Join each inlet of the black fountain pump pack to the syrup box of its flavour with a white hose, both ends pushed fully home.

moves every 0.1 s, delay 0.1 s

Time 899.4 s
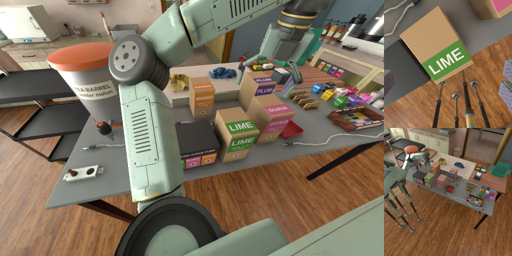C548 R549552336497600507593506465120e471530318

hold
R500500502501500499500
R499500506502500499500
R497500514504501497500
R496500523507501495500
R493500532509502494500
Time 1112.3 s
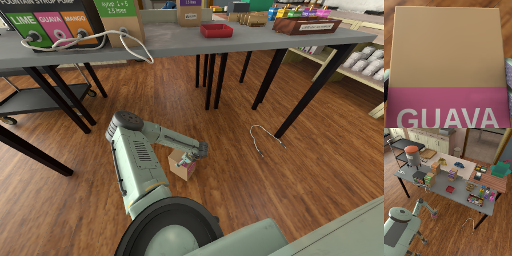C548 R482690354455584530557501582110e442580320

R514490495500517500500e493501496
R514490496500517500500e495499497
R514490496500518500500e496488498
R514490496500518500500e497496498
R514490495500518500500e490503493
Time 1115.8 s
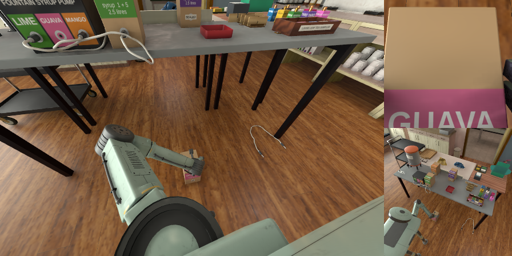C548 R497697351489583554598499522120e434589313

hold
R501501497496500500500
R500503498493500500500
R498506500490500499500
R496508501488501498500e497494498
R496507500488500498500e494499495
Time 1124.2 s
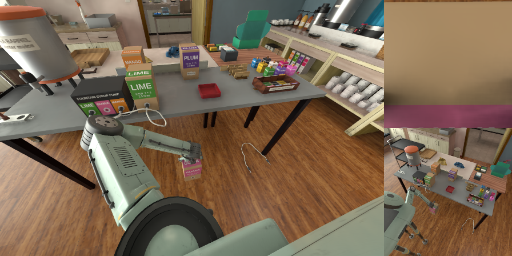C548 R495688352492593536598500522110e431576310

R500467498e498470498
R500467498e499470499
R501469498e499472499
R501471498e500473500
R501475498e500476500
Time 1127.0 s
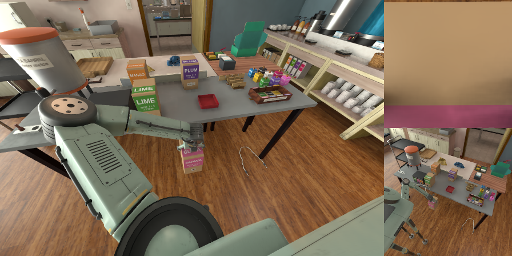C548 R496653351492593535598501521110e426554301

R502444500e489492481
R502443500e490497484
R502443500e492501488
R502442500e495493488
R502443500e496495491
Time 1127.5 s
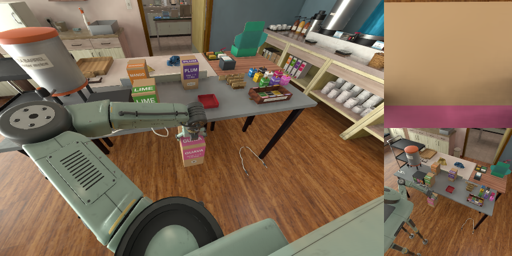C548 R496628351492593535598501521110e421552292

R502442500e497497494
R502443500502500499500e500491494
R502444500
R502443501e502496501
R501445503e503498504
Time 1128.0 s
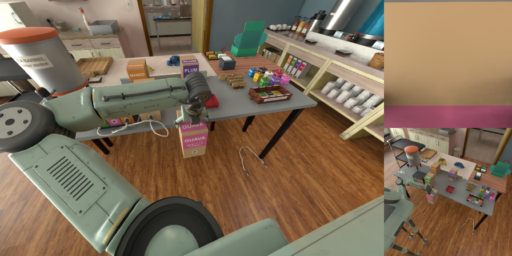C548 R497604351492593535598500521110e420548289

R500451508e503493502
R498459515e505489502
R498465522e507491505
R495474530e508494508
R494481537e509497511
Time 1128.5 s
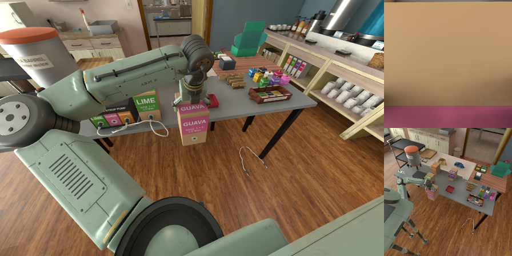C548 R496585357492593536598500521110e423546292

R492487541e510499513
R493489541e511501515
R492489542e512501516
R492490542e514501516
R491490544e516501517
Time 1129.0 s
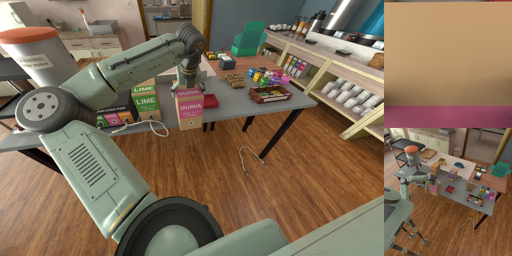C548 R492584379492593536598500521110e429548300

R492490544e517502517
R493489543e520501519
R493489542e521502518
R493488542e524502519
R493489542e526503519
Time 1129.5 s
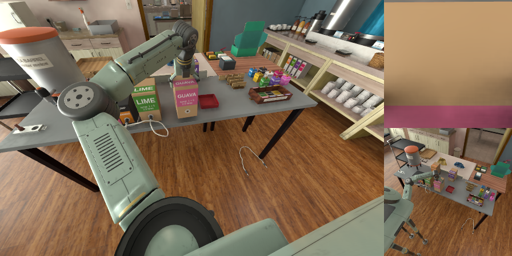C548 R487586403493593536598500521110e438551311

R494490538e527502518
R495492532e525501514
R496492525e522500511
R497493519e518501509
R499494512e513501506
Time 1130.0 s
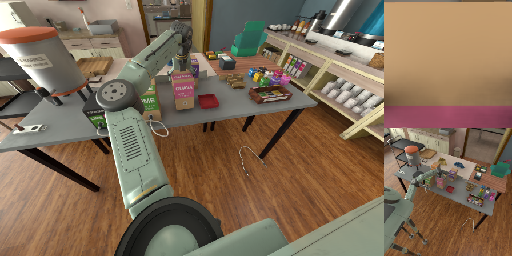C548 R483589423493593536598500521110e451554321

R500495506e508501503
R502494501e503499500
R502492498e501497499
R501491496e500497498
R500491496e500497498
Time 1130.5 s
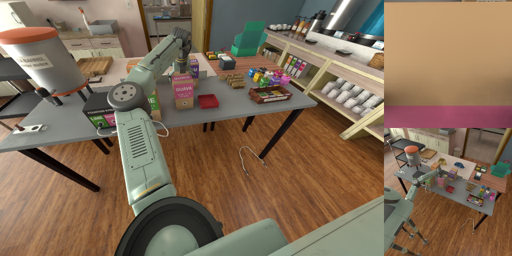C548 R482594428493593537598499521110e454557323

R501491496e500497498
R501492496e500498499
Re499499499
R500492496e498499498
Re498498498
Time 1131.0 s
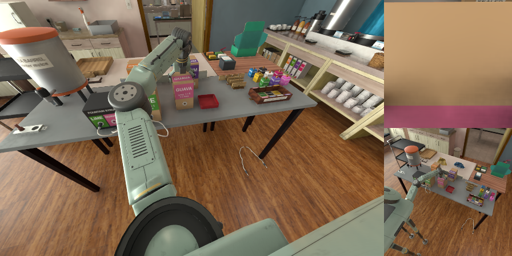C548 R482594428492593537598500521110e455558324

Re499498498
Re499498498
Re499498498
R500492496500500499510e498496497
R499500498e498496497
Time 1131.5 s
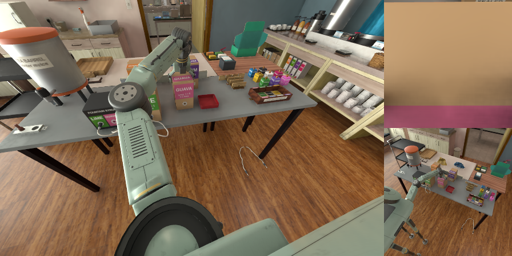C548 R482594428492593537598500521110e455558324

R499499498
R498504498499500500500
hold
hold
hold
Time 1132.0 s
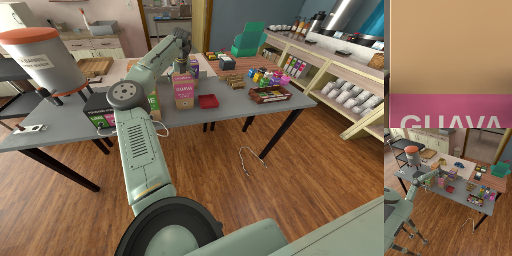C548 R482593429493593537598500521120e454556324

hold
hold
hold
R500501499
hold
R500501499
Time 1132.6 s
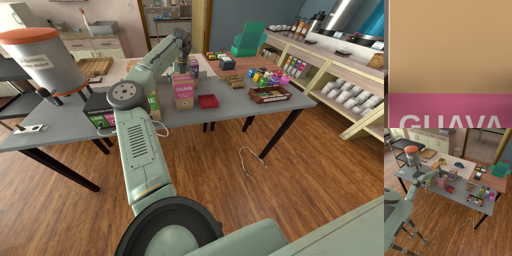C548 R482593428493593537598500521120e454557324

hold
hold
R500495500
R500489500
R501480500
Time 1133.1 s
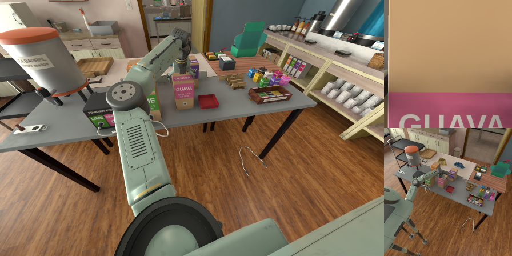C548 R482593428493593537598500521120e454557324

R501474498
R502469492
R504467484
R507473472e484482485
R509479461e474483479
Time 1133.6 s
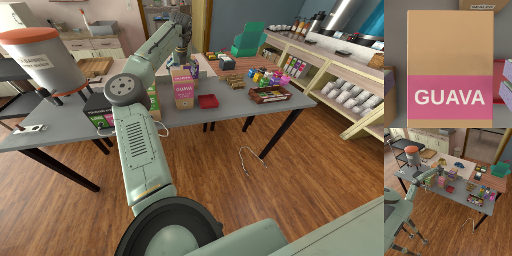C548 R483580425493593537598499521120e455551322

R511486453e470487477
R513490449e471490477
R514496448497500499500e476493479
R515500448496500499500e480495481
R516505448495500499500e483497484
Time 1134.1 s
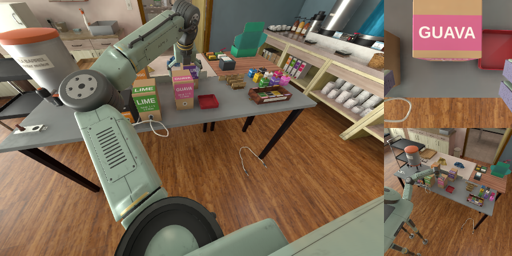C548 R489572401493593537598499521120e441544311

R517508448494500499500e485498486
R518509446493500498500e487499487
R518510447494500498500e488500488
R518510447494500498500e490499489
R517509448494500499500e492499491
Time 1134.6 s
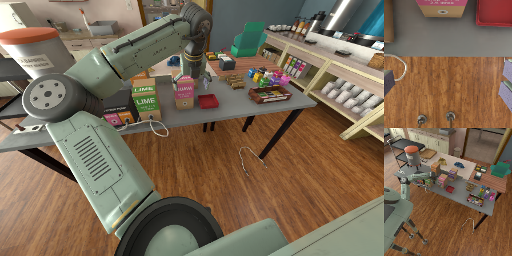C548 R498576374494595530598499521120e433543302

R515508453494500499500e494499493
R513507461495500499500e496500495
R510506472496500499500e497500497
R506504482497500499500
R503502491
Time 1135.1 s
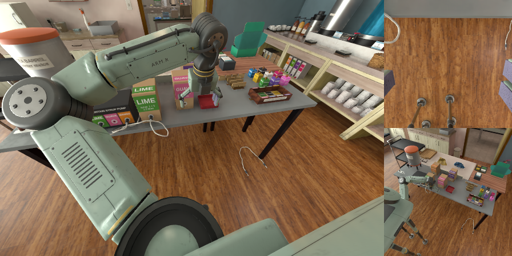C548 R505580352496597523598500521120e430542298

hold
hold
hold
hold
hold
B500498500
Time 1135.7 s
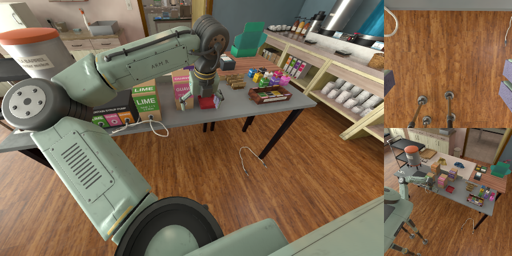C548 R506580350496598521598499521120e429542298

B500495500
B499492500
B499488500
B498485500
B498482501
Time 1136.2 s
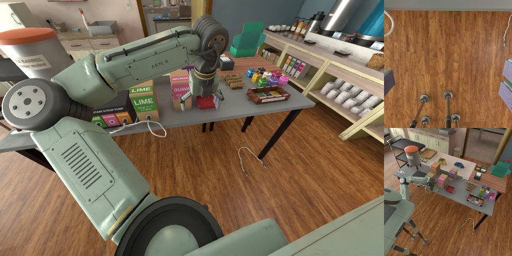C548 R506580350496598521598499521120e429542298

B498479501
B498475501
B497473500
B496470500
B496467500
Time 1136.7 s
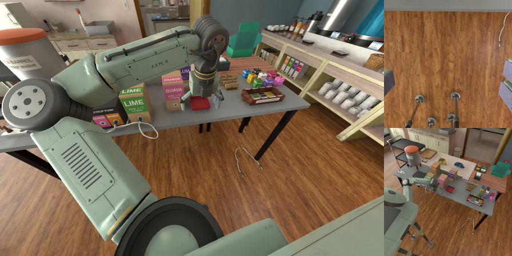C548 R506580350496598521598499521120e428542298

B496465501
B496463501
B496461501
B496459500
B495458500
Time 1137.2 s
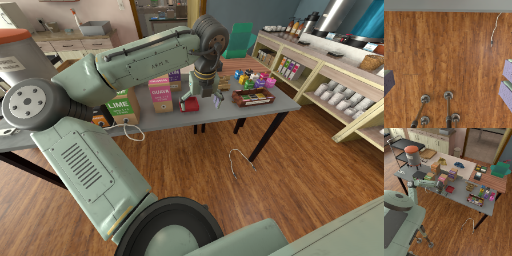C548 R506580350496598521598499521120e427542298

B495457501
B495455501
B495454501
B495453501
B495453501
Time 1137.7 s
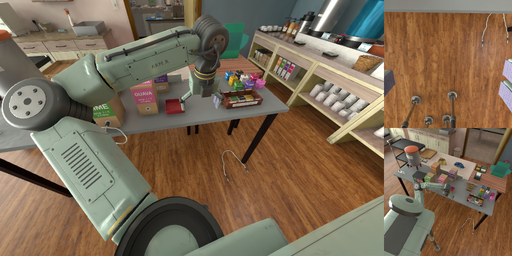C548 R506580350496598521598499521120e427542298

B495454501
B495455501
B495454501
B495454500
B495455500
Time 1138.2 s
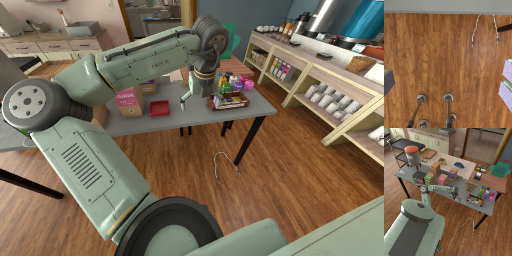C548 R506580350496598521598499521120e427542298

B495456501
B495458501
B495460501
B496462501
B496464501
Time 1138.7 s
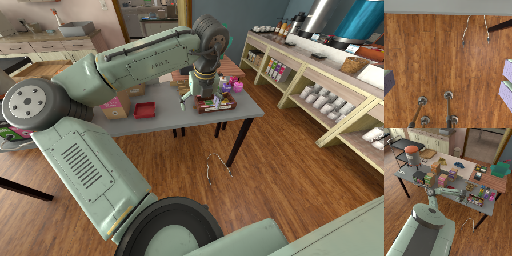C548 R506580350496598521598499521120e428542298

B496467500
B496469500
B497471500
B498475501
B498478501
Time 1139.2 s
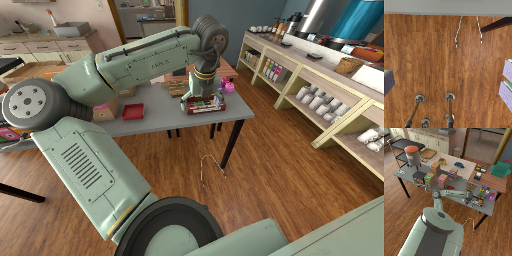C548 R506580350496598521598499521120e428542298

B498481500
B498484500
B498486500
B499490500
B499494500
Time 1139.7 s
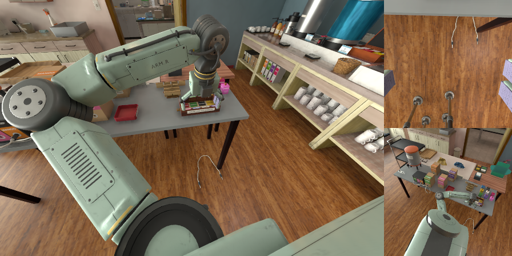C548 R506580350496598521598499521120e429542298

B500497500
hold
hold
hold
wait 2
R500503500
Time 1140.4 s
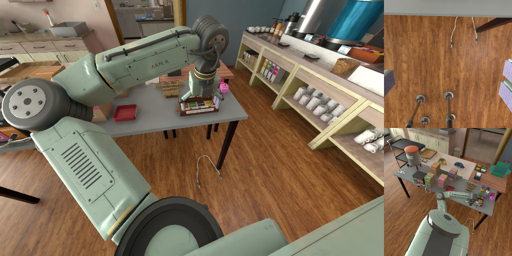C548 R506580350496598521598499521120e429542298

R500506500e500506500
R500510500e500511500
R500513500e501514500
R500516500e500517500
R500520500e500520500
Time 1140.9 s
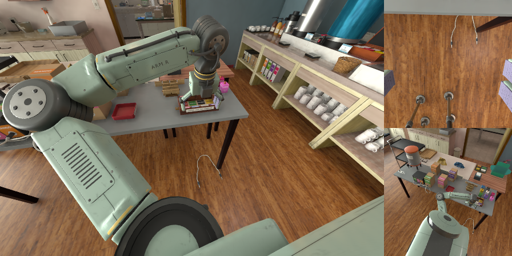C548 R506580350496598521598499521120e429542298

R500524500e500522500
R500526500e499524500
R500526500e499524501
R500523500e500522500
R500522500e500522500
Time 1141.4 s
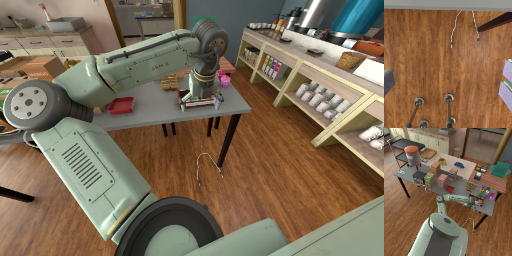C548 R506582350496598521598499521120e429543298

R500521500e500522500
R500522500e500522500
R500521500e500521500
R500520500e500520500
R500519500e500519500
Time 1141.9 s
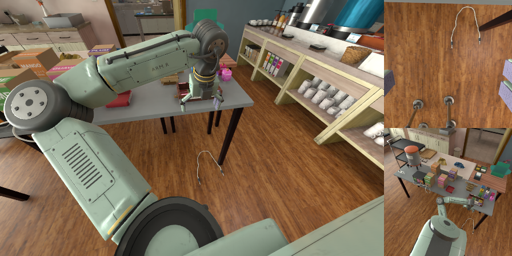C548 R506582350496598521598499521120e429543298

R500520500e500520500
R500519500e500520500
R500520500e500521500
R500521500e500521500
R500521500e500521500
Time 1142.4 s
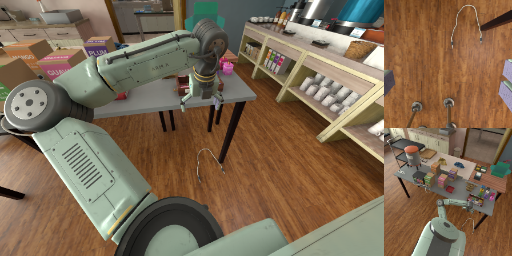C548 R506582350496598521598499521120e429543299

R500521500e500521500
R500520500e500521500
R500522500e500521500
R500521500e500521500
R500521500e500521500
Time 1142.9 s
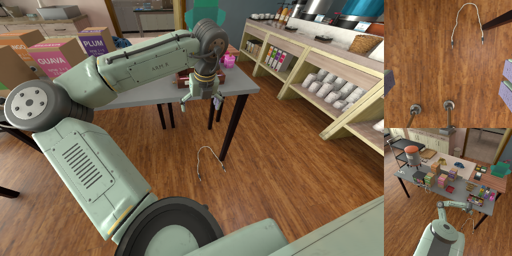C548 R506582350496598521598499521120e429543299

R500519500e500520500
R500519500e500519500
R500519500e500519500
R500521500e500520500
R500520500e500520500
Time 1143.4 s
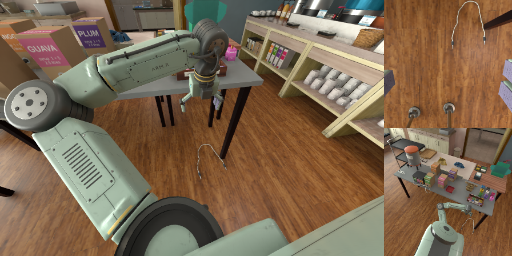C548 R506582350496598521598499521120e429543299

R500521500e500521500
R500520500e500521500
R500520500e500520500
R500519500e500519500
R500519500e500519500
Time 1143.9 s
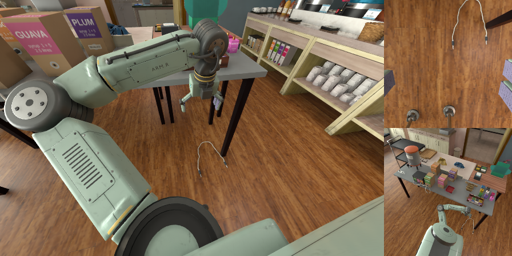C548 R506582350496598521598499521120e429543299

R500519500e500519500
R500519500e500520500
R500520500e500520500
R500520500e500520500
R500519500e500519500
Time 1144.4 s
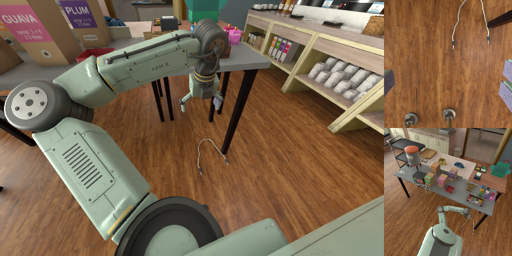C548 R506582350496598521598499521120e429543299

R500516500e501518499
R500513500e501516499
R500509500e501511499
R500505500e500506500
hold
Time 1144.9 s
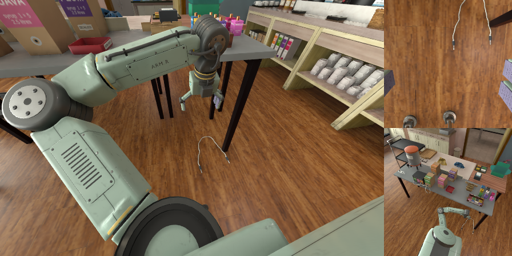C548 R506580350496598521598499521120e430542298

hold
hold
R500505501500500500460
R500511501499500500460
R501520502498500500460
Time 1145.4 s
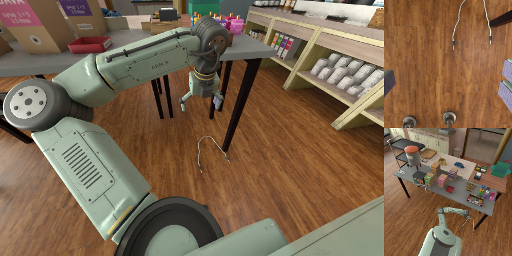C548 R506581350496598521598499521117e429543298

R502528503497500499460e498512505
R502539505497500499460e498517507
R502547506496499499460e498521509
R503552506496499499460e499525511
R503553506496500499460e500526511
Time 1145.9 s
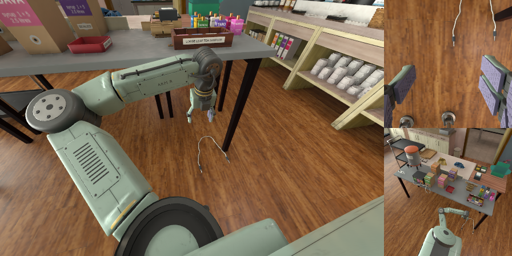C548 R507600352497599515598499522074e429550302

R503555506495500499461e500528511
R503553507495500499500e502528511
R503554507496500499500e502529510
R503554507496499499500e502530509
R503554506496499498500e505528509
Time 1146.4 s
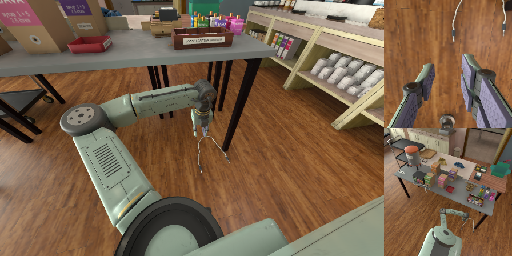C548 R509629356499600506598500522031e430565308

R503553506496500499500
R502553506496500499500
R503554506495499499500
R502552506496499499500e508529506
R503553507496500499500e511527507
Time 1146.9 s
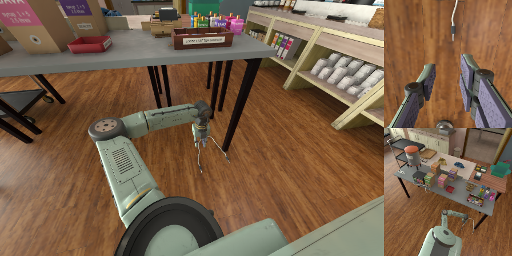C548 R510657359501600497597500523031e433581313

R503554507496500499500e512529506
R503554506496500499500e514531506
R503552506496499499500e514530504
R503552506496499499500e516529504
R502553507496499498500e519530504
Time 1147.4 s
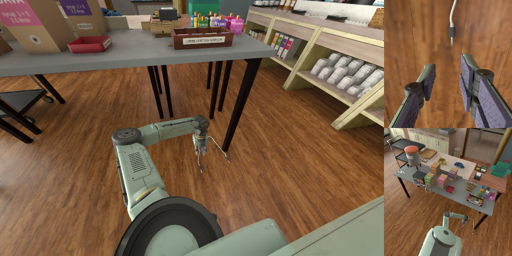C548 R512686362503599488597500524031e440597316

R503553507496500498500e521529504
R503551506496500499500
R503548506496500499500
R502541505497499499500
R502533504498499500500
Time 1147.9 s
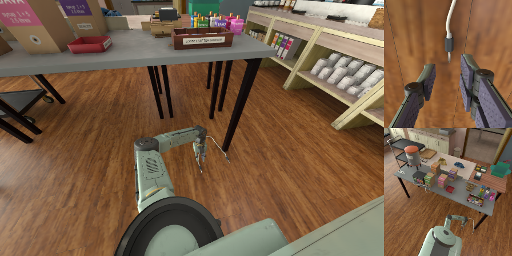C548 R513713366505598479597500524031e452613318

R501522503499500500500
R501513502
R500506502
hold
hold
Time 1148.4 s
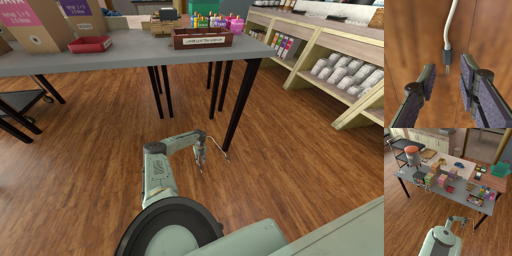C548 R513722367505597478597500525031e459619318

hold
hold
hold
R500499500
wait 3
R500506499502500500500
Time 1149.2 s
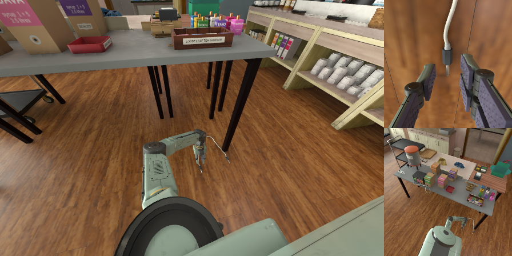C548 R513721367505597478597500525031e459619318

R500513499505500501500e498501498
R500524498509500502500e499505497
R500530498511501503500
R500531497508501502500
R500525499505500501500
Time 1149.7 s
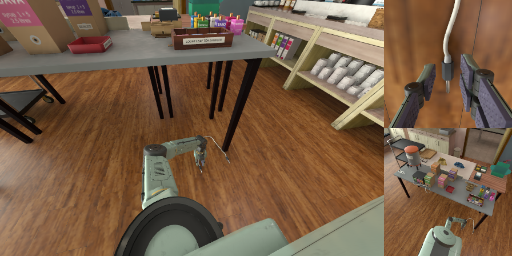C548 R513732366502600490597500524031e459622317

R500516501
R500509500
hold
hold
R500501500
R500502500
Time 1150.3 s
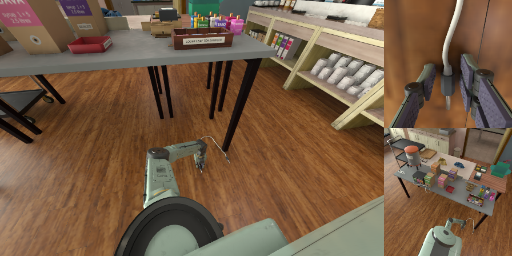C548 R513738366502600493597500524031e461626315

hold
hold
R499502500500500500469
hold
hold
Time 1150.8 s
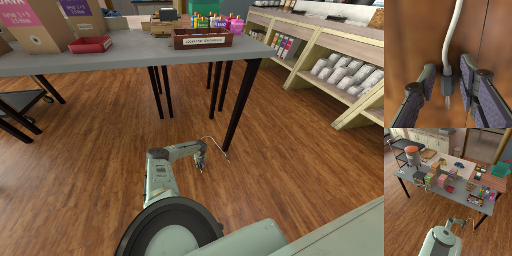C548 R514738366503600494597499524029e461626315

R499502500499500501500
hold
hold
hold
hold
